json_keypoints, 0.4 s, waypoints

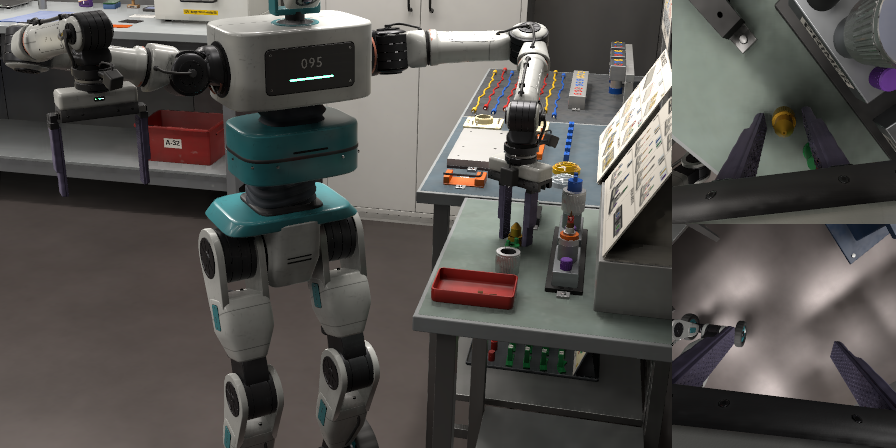R 342 -487 246, 0 0 -100, 0 -100 0, 128. L 429 334 20, 0 1 -100, 96 27 0, 48. Base. Camera 1883 -815 771, -83 42 -37, 45 89 -1
{"right": {"points": [341.9, -486.8, 365.8, 341.9, -412.7, 245.8, 341.8, -560.7, 245.7]}, "left": {"points": [428.9, 333.9, 139.8, 462.0, 343.5, 20.0, 396.6, 325.5, 19.7]}, "base": [0.0, 0.0, 0.000]}

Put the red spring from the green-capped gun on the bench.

{"right": {"points": [341.6, -486.9, 365.8, 341.7, -412.9, 245.8, 341.6, -560.9, 245.8]}, "left": {"points": [443.6, 333.0, 199.8, 467.2, 339.7, 79.9, 421.0, 327.0, 79.7]}, "base": [0.2, 0.0, 0.000]}
